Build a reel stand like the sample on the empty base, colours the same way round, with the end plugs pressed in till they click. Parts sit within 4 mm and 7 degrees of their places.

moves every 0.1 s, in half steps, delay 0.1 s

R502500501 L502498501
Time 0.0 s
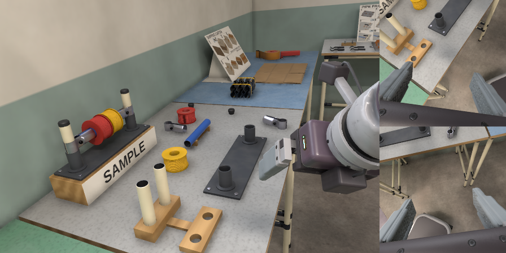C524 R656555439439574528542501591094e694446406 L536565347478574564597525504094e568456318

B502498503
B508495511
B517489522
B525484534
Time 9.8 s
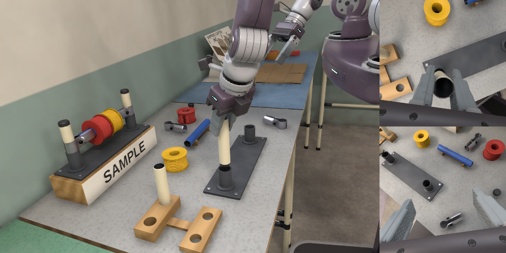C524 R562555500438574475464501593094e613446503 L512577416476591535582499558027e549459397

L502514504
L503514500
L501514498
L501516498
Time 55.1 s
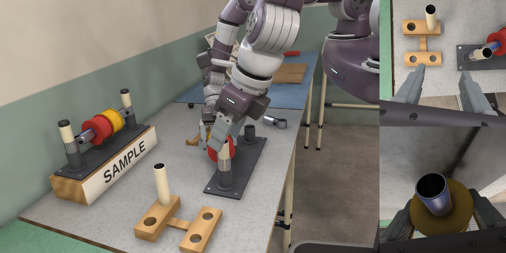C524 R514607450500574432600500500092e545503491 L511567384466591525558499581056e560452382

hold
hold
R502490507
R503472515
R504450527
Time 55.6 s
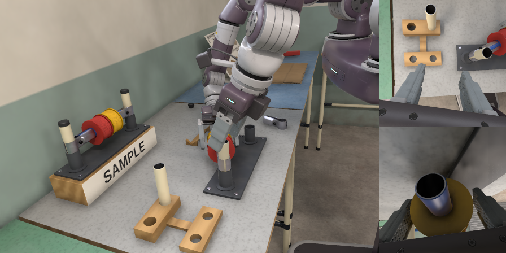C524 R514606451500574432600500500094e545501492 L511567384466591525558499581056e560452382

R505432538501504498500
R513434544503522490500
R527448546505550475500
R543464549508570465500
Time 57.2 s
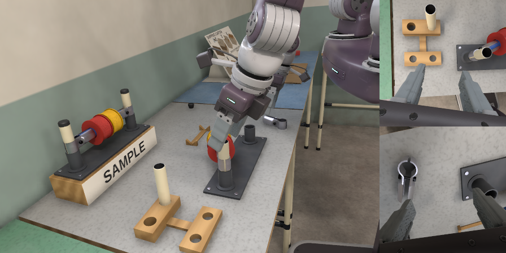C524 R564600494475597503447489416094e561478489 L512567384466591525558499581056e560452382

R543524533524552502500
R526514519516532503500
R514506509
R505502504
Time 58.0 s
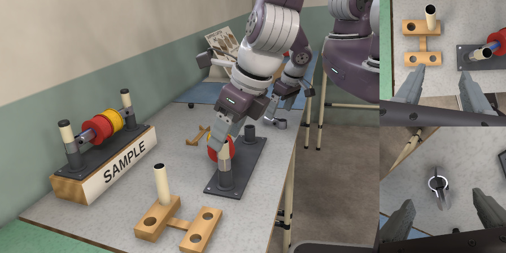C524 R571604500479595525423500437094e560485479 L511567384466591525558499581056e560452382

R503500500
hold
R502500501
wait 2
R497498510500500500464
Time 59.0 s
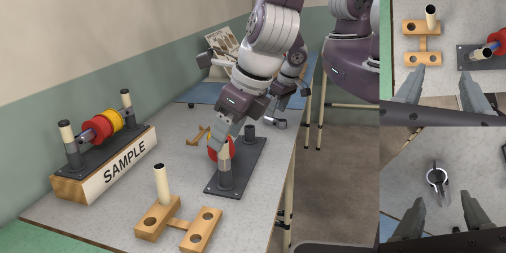C524 R568606504480595525423500436058e557486487 L511567384466591525558499581056e560452382

R490532518
R495538512
R499536507
R499530504
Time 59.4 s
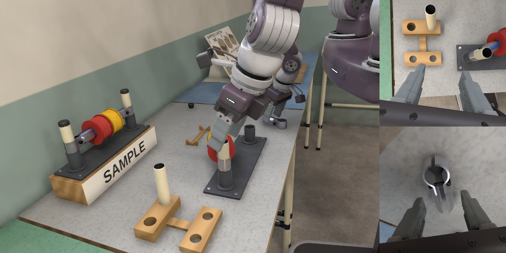C524 R566613507480595525423500436058e554494491 L512567384466591525558499581056e560452382

R500520503
R502510501
hold
hold
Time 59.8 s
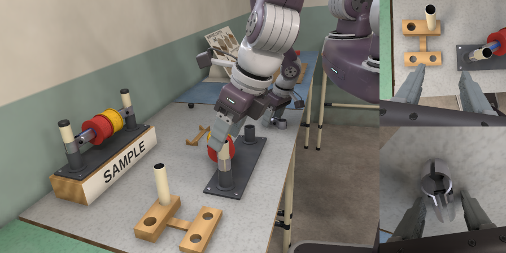C524 R566616507480595525423500436058e554497491 L512567384466591525558499581056e560452382

hold
R502498501500500500460
R502498501500500500460
R502498501500500500460
R502500501500500500490
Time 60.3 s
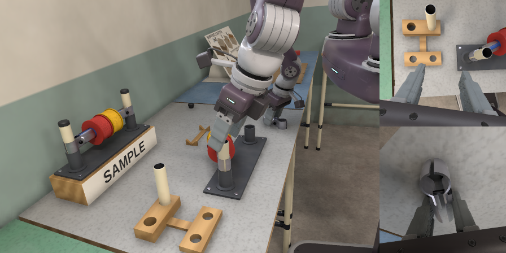C524 R566616507480595525423500436032e554497491 L511567384466591525558499581056e560452382

R500490500500498500490
R500472500499494502490
R494458492496476502500
R483452483489448504500
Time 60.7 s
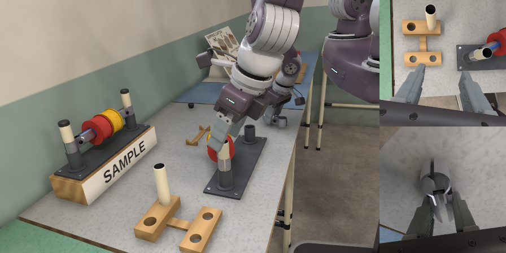C524 R565611507477595522428499431032e555492493 L511567384466591525558499581056e560452382

R474452475486424504500
R469454472486412507500
R464458468491410508500
R460460464494408510500
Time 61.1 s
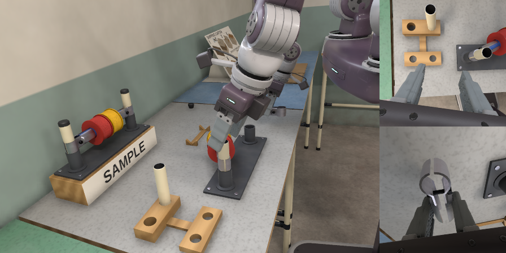C524 R559602500468595498478490403032e560481504 L512567384466591525558499581056e560452382

R454462459497408513500
R452466455500408513500
R450472453500408513500
R450478453501406514500
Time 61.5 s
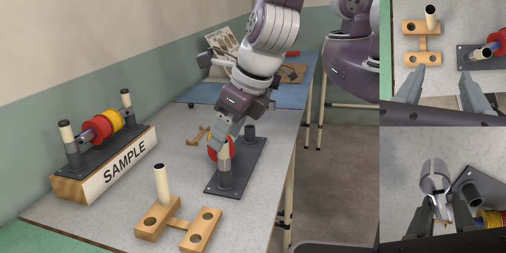C524 R549595491469592475543490410032e562473507 L512567384466591525558499581056e560452382

R450486453503406513500
R452492455501408511500
R458498460499410510500
R464504465498414509500
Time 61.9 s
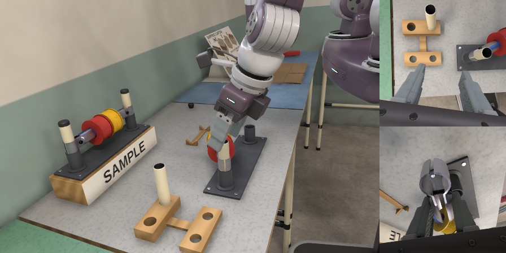C524 R538594482484590459590497457032e558473505 L511567384466591525558499581056e560452382

R473506473498426506500
R484506482497446503500
R495502491499466502500
R500500497499484502500
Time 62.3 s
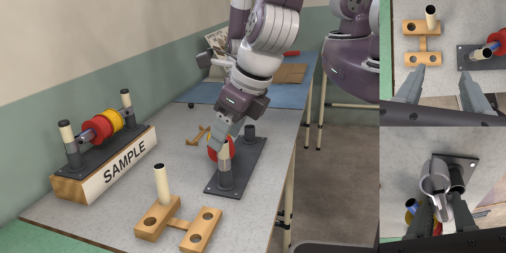C524 R534595478500589454600499497032e553477503 L511567384466591525558499581056e560452382

hold
hold
R503498500
hold
hold
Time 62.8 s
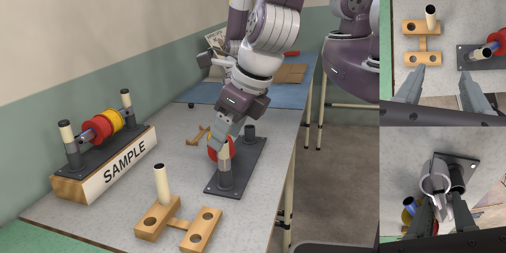C524 R534595478500589454600499499032e553477503 L512567384466591525558499581056e560452382

R503496500
hold
hold
hold
R487508500
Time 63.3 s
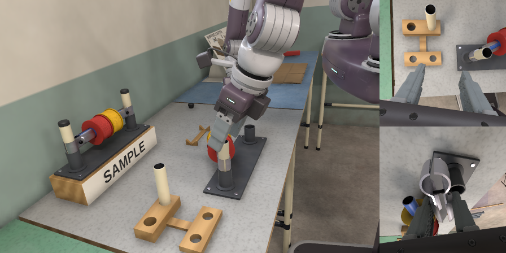C524 R534595478500589454600499499032e553477503 L512567384466591525558499581056e560452382

R473518498
R454530496502498501500
R443538497
R441538495
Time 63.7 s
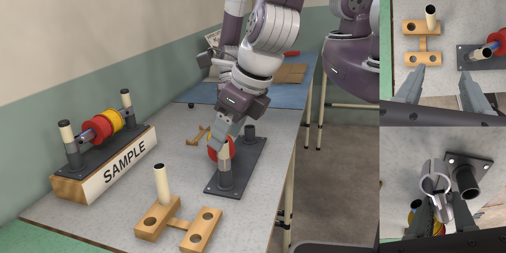C524 R525601477501589454600499500032e549485502 L511567384466591525558499581056e560452382

R446534496499500502500
R456528497
R467520499500498503500
R482510500
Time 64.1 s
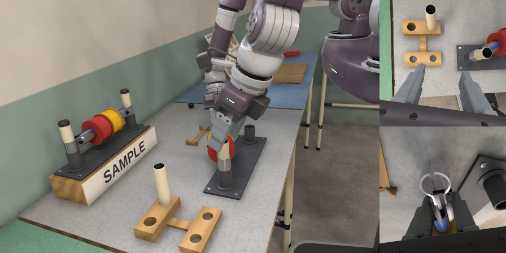C524 R515608476501589454600499501032e546495501 L511567384466591525558499581056e560452382

R492504501
R497498495
R502496488
R503496484
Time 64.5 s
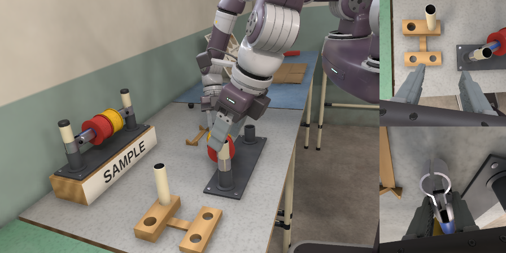C524 R514609475501589454600500501032e545496500 L512567384466591525558499581056e560452382

R503496484
R503494481
R502494478
R503494474
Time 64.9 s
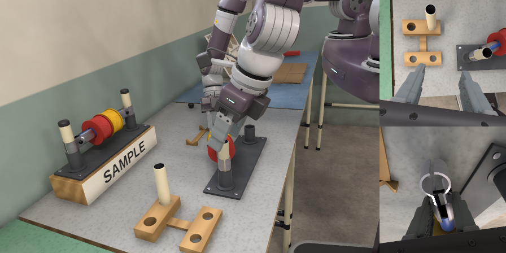C524 R514608471501589454600500501032e545495497 L511567384466591525558499581056e560452382

R503492469
R502492473
R503494481
R502494491500500500500
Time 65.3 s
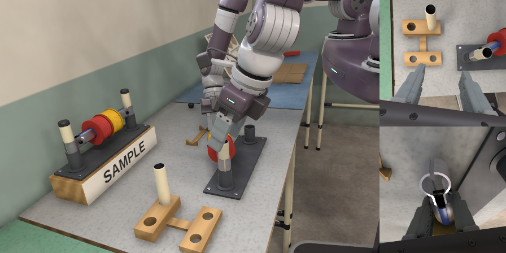C524 R513607465501589455600500501032e546494493 L511567384466591525558499581056e560452382

R504490498503500500500
R506486502506502499500
R510480503507504501500
R516478503510508501500
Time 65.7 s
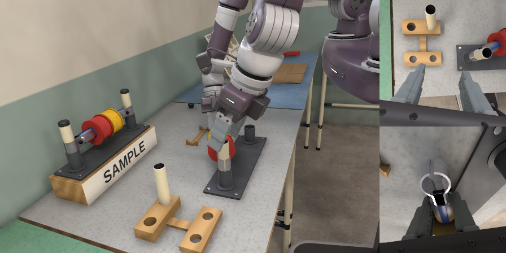C524 R514605465500591458600500500032e547491491 L511567384466591525558499581056e560452382

R522476502511510499500
R527476502510514498500
R530478502508514499500
R531484500506516499500
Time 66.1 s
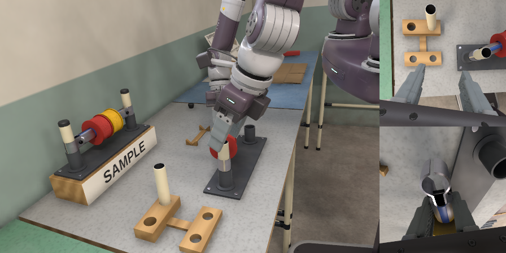C524 R519601465497594465600500490032e550483488 L511567384466591525558499581056e560452382

R530488499503516500500
R528492497501514498500
R525494498500512500500
R520496498500508500500
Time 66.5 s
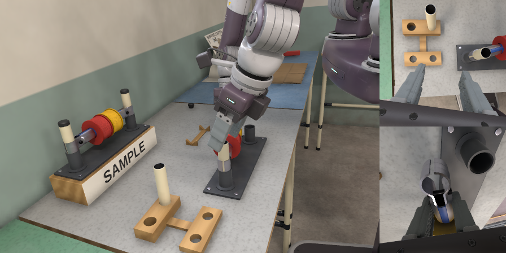C524 R524600464494594468598500480032e552480486 L511567384466591525558499581056e560452382

R514496499498506499500
hold
hold
R502496501499500502500
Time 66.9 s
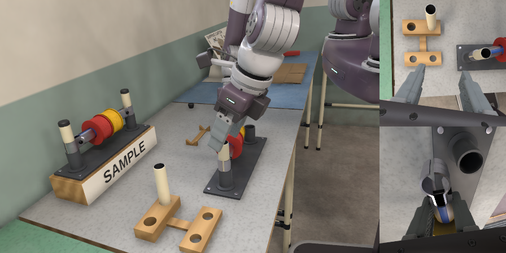C524 R526600464493594468597499477032e553479486 L511567384466591525558499581056e560452382

hold
hold
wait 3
R502496504
hold
